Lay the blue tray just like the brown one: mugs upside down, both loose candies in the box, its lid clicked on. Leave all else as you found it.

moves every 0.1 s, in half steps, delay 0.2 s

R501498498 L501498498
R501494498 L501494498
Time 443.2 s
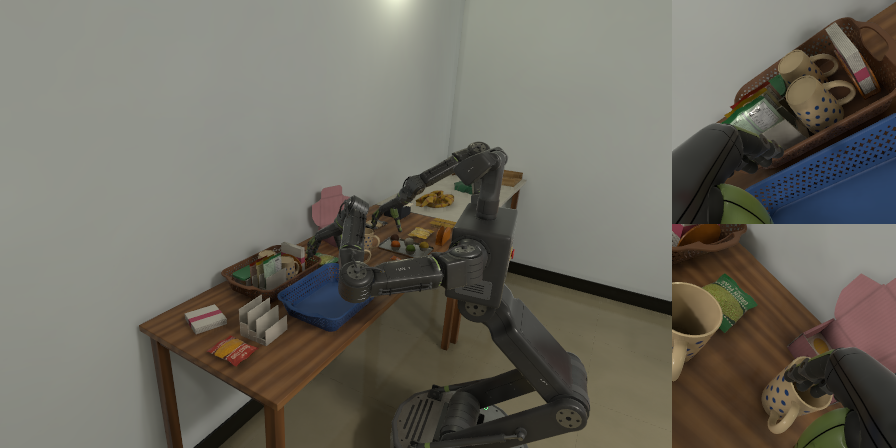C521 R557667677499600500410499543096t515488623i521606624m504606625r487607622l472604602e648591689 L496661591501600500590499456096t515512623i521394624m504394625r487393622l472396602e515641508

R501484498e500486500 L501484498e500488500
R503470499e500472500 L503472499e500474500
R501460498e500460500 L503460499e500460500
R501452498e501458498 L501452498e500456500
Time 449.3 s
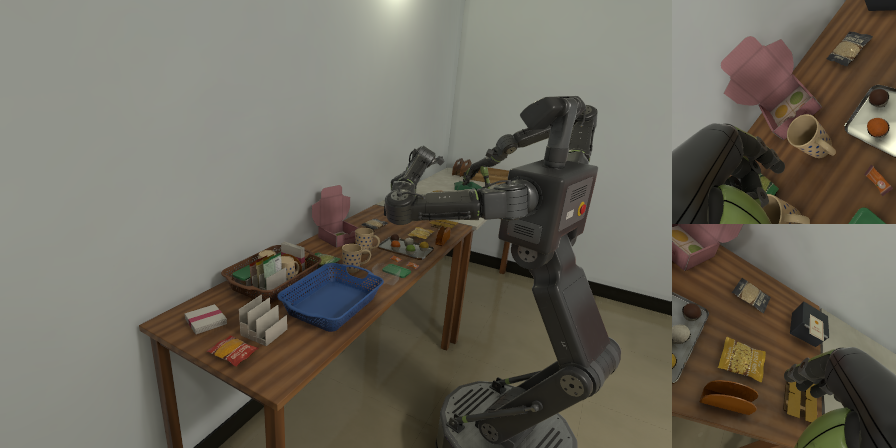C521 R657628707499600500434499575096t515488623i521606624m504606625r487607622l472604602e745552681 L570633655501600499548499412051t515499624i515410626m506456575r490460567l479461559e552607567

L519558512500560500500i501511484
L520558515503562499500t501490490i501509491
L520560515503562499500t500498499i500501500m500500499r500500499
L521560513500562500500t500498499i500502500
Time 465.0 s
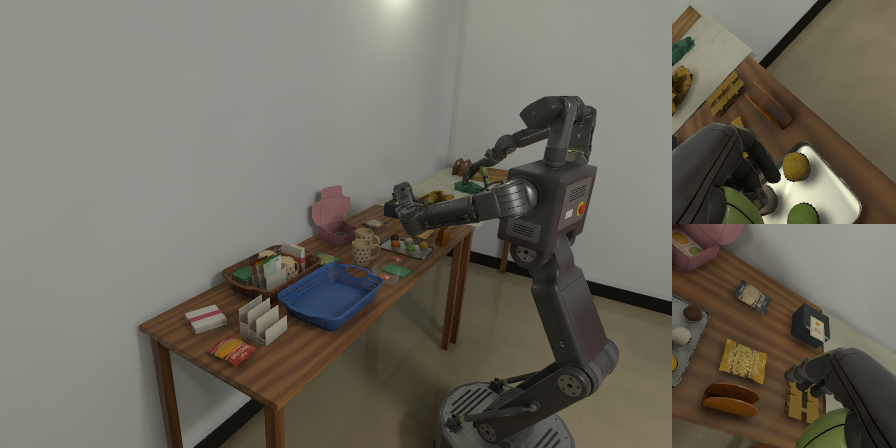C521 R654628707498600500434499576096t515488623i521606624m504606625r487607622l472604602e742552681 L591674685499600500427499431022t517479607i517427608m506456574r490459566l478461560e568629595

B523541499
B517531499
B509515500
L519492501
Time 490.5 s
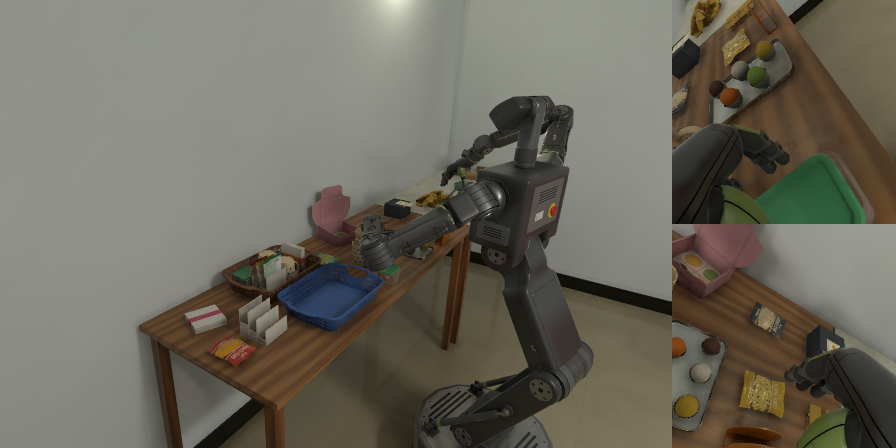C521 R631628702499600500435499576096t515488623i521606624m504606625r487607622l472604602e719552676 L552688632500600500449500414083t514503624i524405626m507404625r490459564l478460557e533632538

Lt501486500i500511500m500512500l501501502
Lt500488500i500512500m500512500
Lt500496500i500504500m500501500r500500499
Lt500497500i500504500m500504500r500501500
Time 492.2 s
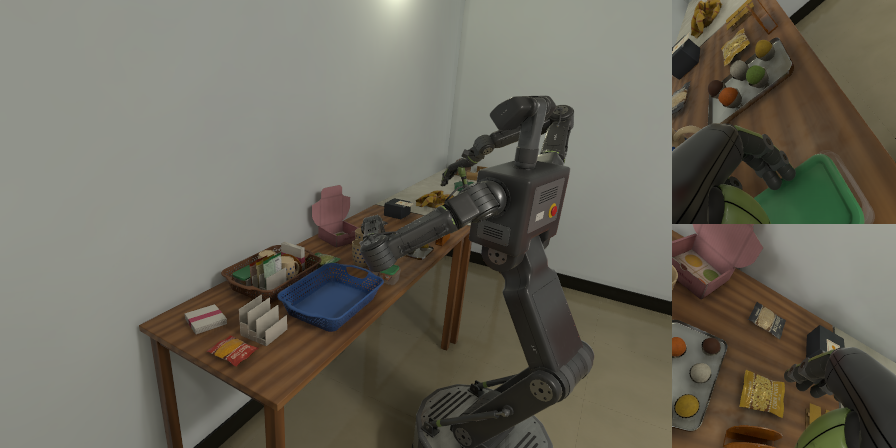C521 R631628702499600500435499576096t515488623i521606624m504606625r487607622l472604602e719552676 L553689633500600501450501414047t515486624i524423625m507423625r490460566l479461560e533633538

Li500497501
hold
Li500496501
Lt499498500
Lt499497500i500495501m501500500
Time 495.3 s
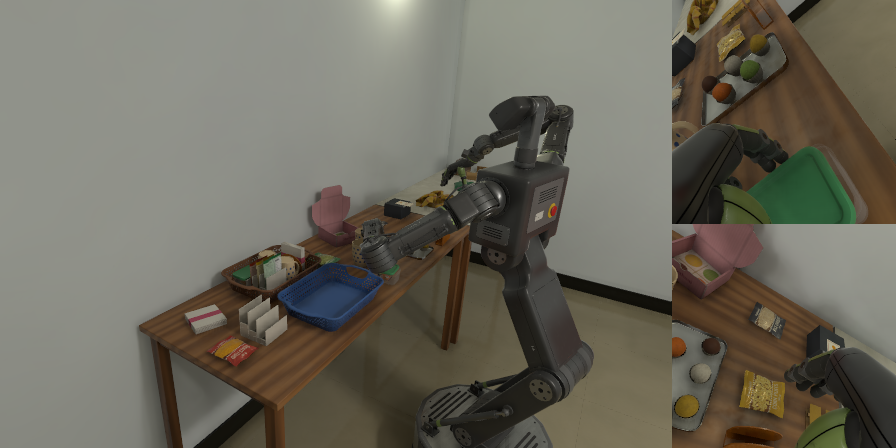C521 R631628702499600500435499576096t515488623i521606624m504606625r487607622l472604602e719552676 L553693632500600500449500414081t515502625i523406625m507405625r490460566l479461560e534635538

Li500507500m500505500
Lt500496500i500506500m500505500
Lt500499500i500501500m500505500
Lm500505500
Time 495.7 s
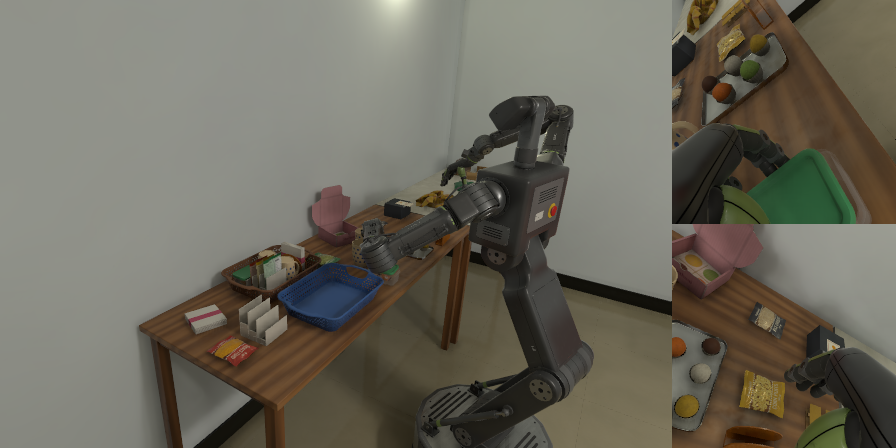C521 R631628702499600500435499576096t515488623i521606624m504606625r487607622l472604602e719552676 L553693632500600500449500414073t515500624i523412625m507410625r490460566l479461560e534635538

Lt500494501i500503501m500501500
Lt500489501i500506501m500502500r500500498l500500498
Lt500484501i500508501m500504500r500500497
Li500508500m500506500l501500497
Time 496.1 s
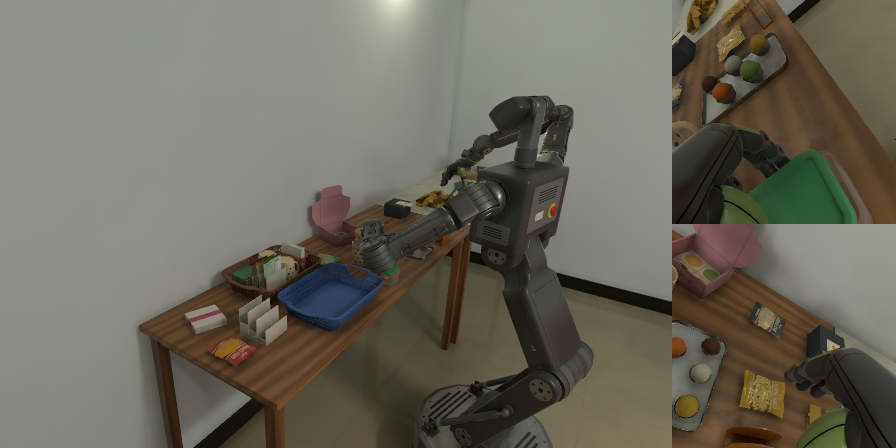C521 R631628702499600500435499576096t515488623i521606624m504606625r487607622l472604602e719552676 L553693632500600500449500414072t515499624i524412626m507411625r490460566l479461559e534635538

Lr500500497l501499497
Lr500500497
Lt501486500l501500498
Lr500500497l500500498
hold
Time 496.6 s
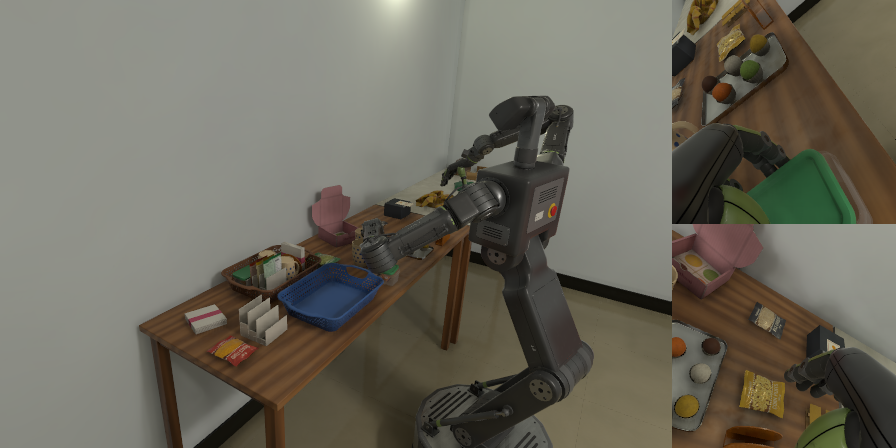C521 R631628702499600500435499576096t515488623i521606624m504606625r487607622l472604602e719552676 L553693632500600500449500414071t515498624i524413626m507412625r490460561l479460555e534635538

L503492499t501487500r500499497l500500498
L503482499t501488500i499506499m499505499l500499498
L501468498i499506500r500499498
L499458497
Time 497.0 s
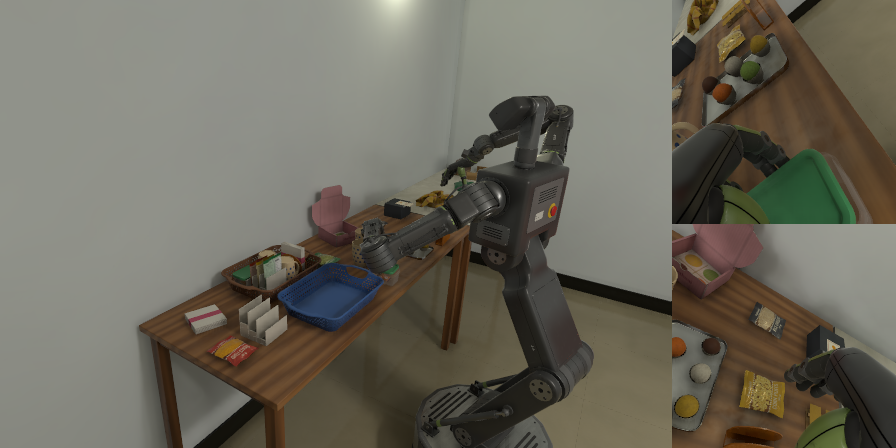C521 R631628702499600500435499576096t515488623i521606624m504606625r487607622l472604602e719552676 L553691632500600500449500414071t515498624i524413625m507412625r490459558l479460553e533634538

L501452498t501489501m500504500r499499499l500499499
L501454498
L501464498r500499499
Lr500499499
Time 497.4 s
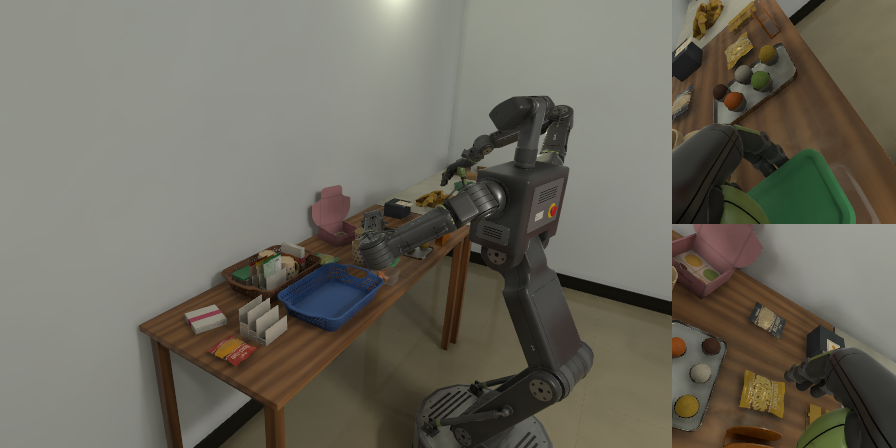C521 R631628702499600500435499576096t515488623i521606624m504606625r487607622l472604602e719552676 L553683632500600500449500414071t515498624i523412625m506411625r490458557l478459552e532632538

hold
hold
hold
L512514498495504511500t500490500i500506500
L522530498491506522500t500491500i500505500m500504500
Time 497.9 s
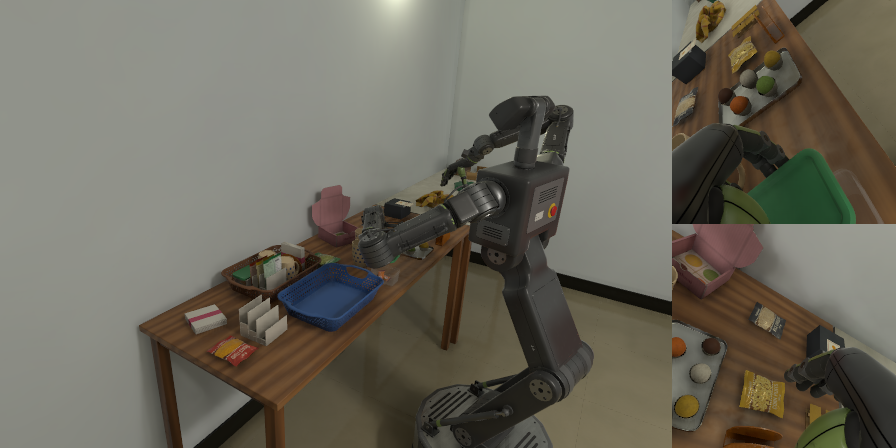C521 R631628702499600500435499576096t515488623i521606624m504606625r487607622l472604602e719552676 L553680632500600500449500414071t515498624i523412625m506411625r490457556l478458551e532630538

L526536500490506524500t500492500m500503500r500500501l500500501
L520534500492504520500
L513528499495504513500t500493501i499504500r500500502l501501502
L505522498498502506500r500501502
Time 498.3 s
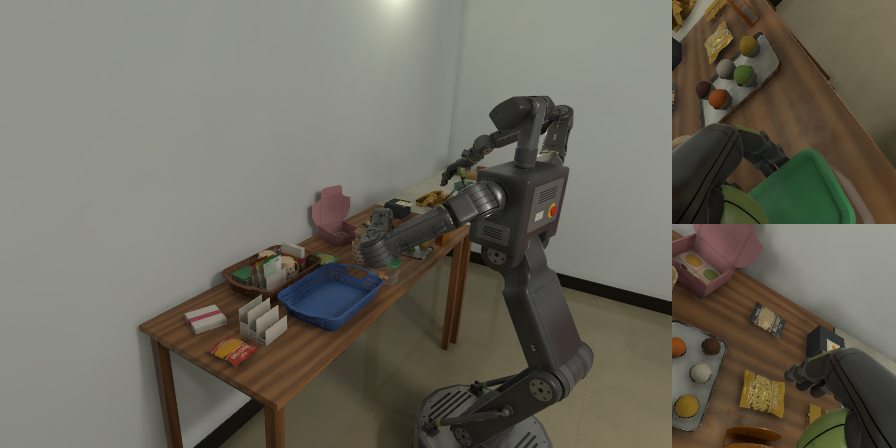C521 R631628702499600500435499576096t515488623i521606624m504606625r487607622l472604602e719552676 L556687632486599495447488416072t515499624i524412625m506411625r490458557l478458552e532632542

L500518496m500502500
L497512497l500500501
L494506498502500501500t500493500r500500501
L491502496i500504500l500500501
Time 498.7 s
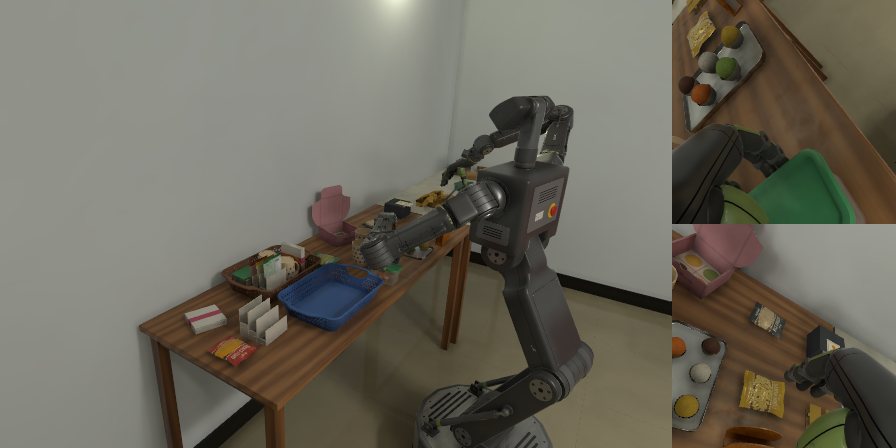C521 R631628702499600500435499576096t515488623i521606624m504606625r487607622l472604602e719552676 L557691632482598493447484417072t515499624i523412625m506411626r490458559l479459553e533635544

L489498495
L489498495r500500501
L491498496501500498500
L493500497502500494500
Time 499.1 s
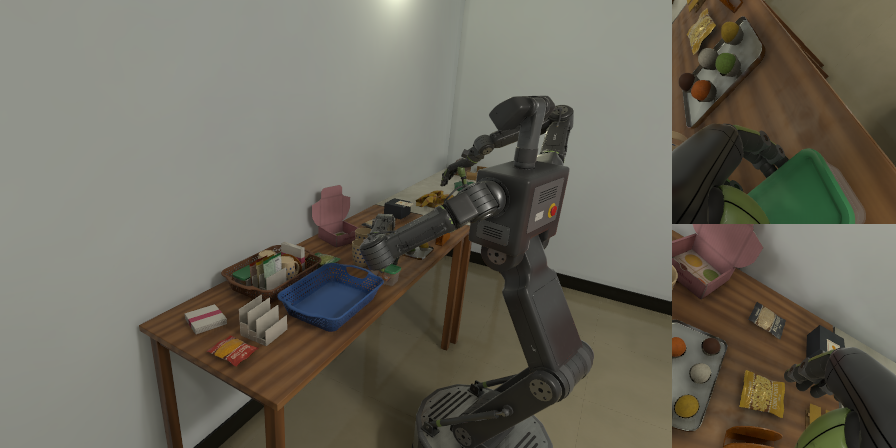C521 R631628702499600500435499576096t515488623i521606624m504606625r487607622l472604602e719552676 L555692632482598493447484417072t515499624i523412625m506411626r490458560l478459554e533634543

L496502498503500493500
L497504497503500493500
L495504496504500491500
L495504496504500491500
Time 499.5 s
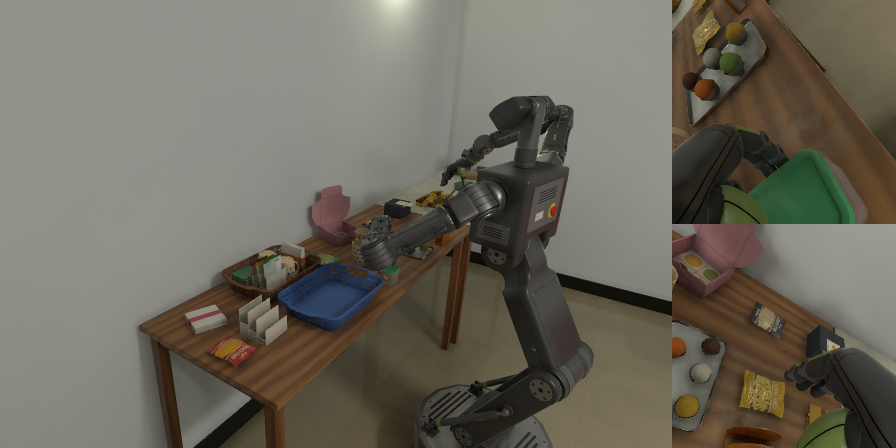C521 R631628702499600500435499576096t515488623i521606624m504606625r487607622l472604602e719552676 L554693631486599495446488417072t515499624i523412625m506411626r490458560l478459554e533634541

L495502496504500491500
L496502498503500493500
hold
hold
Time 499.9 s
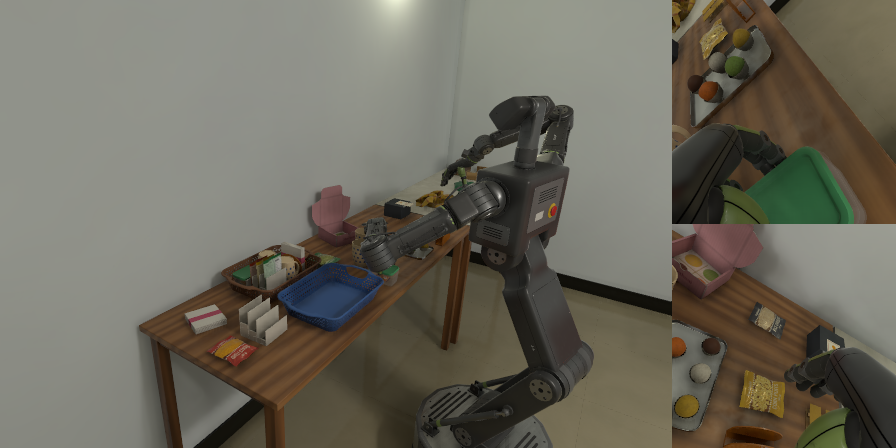C521 R631628702499600500435499576096t515488623i521606624m504606625r487607622l472604602e719552676 L553694631493600497446494416071t515498624i523412625m506412626r490458560l478459554e533634539

L501500498t500496500i500503500
Lt500499500i500501500m500501500
Lt500501500i500499500m500499500
Lt500503500i500496500m500496500
Lt500505500i500495500m500494500
Lt500506500i500492500m500493500r500500502l500500502
Lt500502500
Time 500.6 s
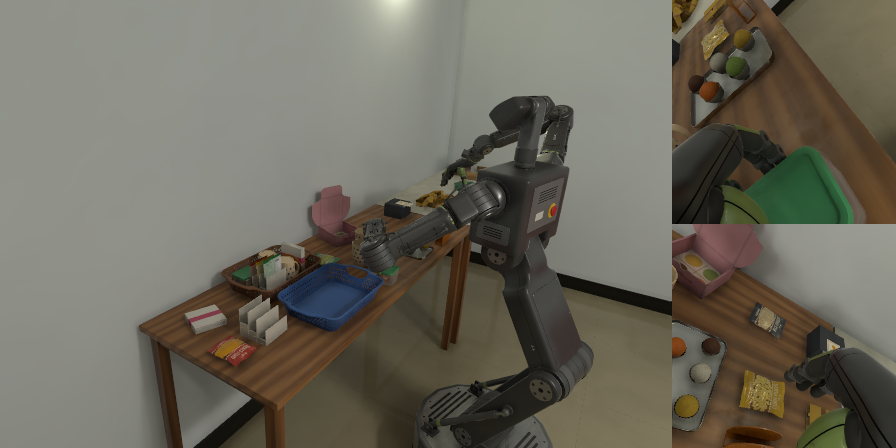C521 R631628702499600500435499576096t515488623i521606624m504606625r487607622l472604602e719552676 L553694631493600498445494416073t515500624i523411625m506411626r490458560l478459554e533634539

hold
L501496498501500498500r500500502l500500502
L500492500502500494500
L497490501503498493500r500500502
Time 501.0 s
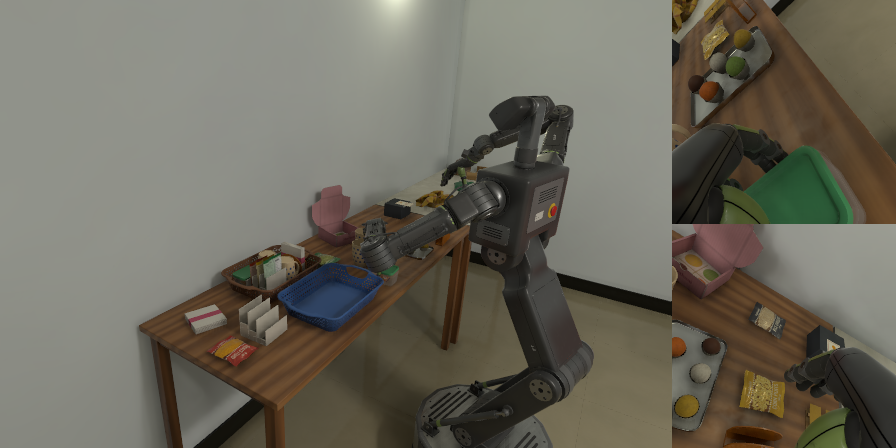C521 R631628702499600500435499576096t515488623i521606624m504606625r487607622l472604602e719552676 L553694631493600498445494416085t515504624i523403625m507404626r490458562l478460556e534634539

L495488502503498493500r500500502l500500501
L497488501503498493500
L497490501r500501501
Lr500501501l501501501
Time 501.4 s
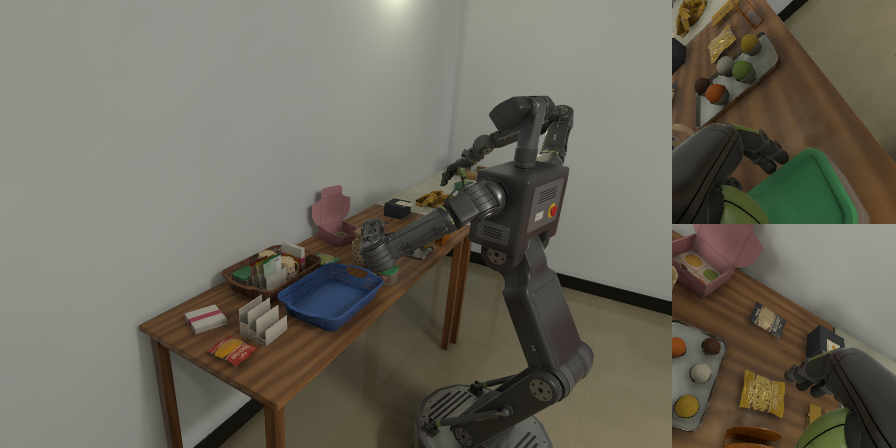C521 R631628702499600500435499576096t515488623i521606624m504606625r487607622l472604602e719552676 L552693632498600499446498416084t515503624i523403625m507404626r490459564l478460558e533634539

L501498498
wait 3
Lt500493500i500506500m500504499
hold
Lt500493500i500506500m500505500
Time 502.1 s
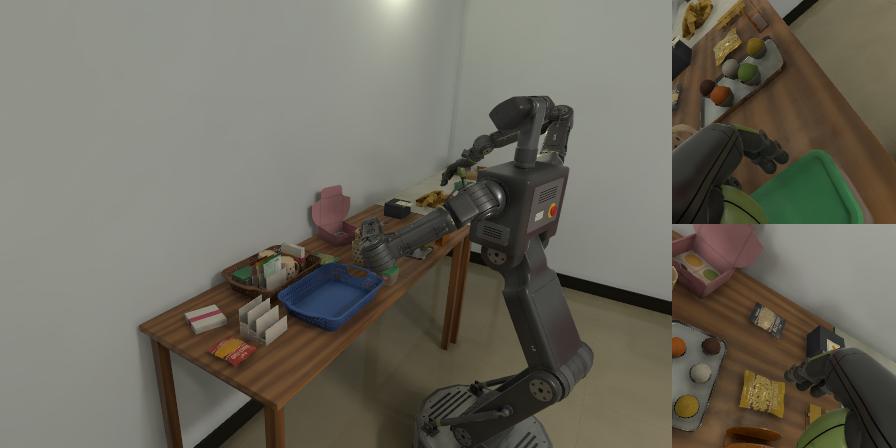C521 R631628702499600500435499576096t515488623i521606624m504606625r487607622l472604602e719552676 L552692632500600500446500416084t515503624i523403625m507404626r490460566l479461559e533634538

Lt500493500i500506500m500506500
Lt500498500i500501500
Lt500496500i500502500m500501500
Lt500491500i500503500m500502500r500500499l500500499
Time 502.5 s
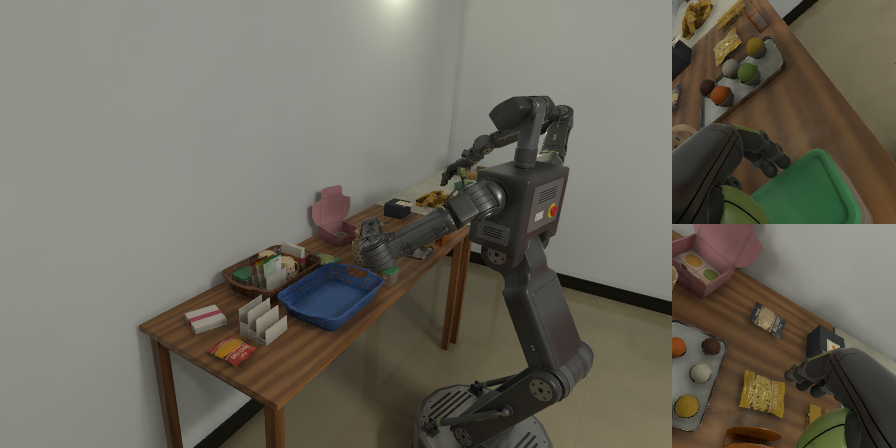C521 R631628702499600500435499576096t515488623i521606624m504606625r487607622l472604602e719552676 L552692632500600500446500416072t515497624i524410625m506410625r490460566l479461559e533634538

Lt501488500i500505500m500503500r500500497l500500497
Lt501489501i500505501l501500497
Lt501488501i500506501m500505500r500500497
Lr500500497l501499498
Ll500500498
Lt501491500r500500497l500500498
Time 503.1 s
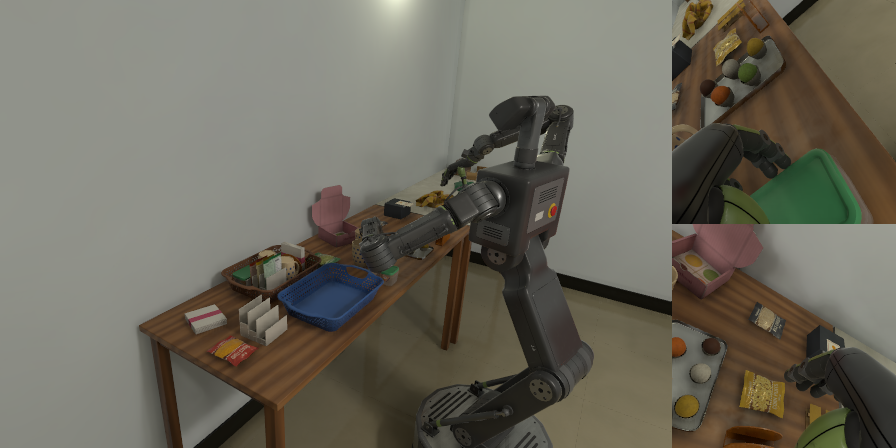C521 R631628702499600500435499576096t515488623i521606624m504606625r487607622l472604602e719552676 L552691632500600500446500416070t515495624i524410625m507410625r490460563l479461556e533634538

L503496499r500500497l500500498
L503486497e494488500
L508482497499500508500m500503500r500499498l500499499
L518484494497500518500t500494500i500504500m500502500l500499499
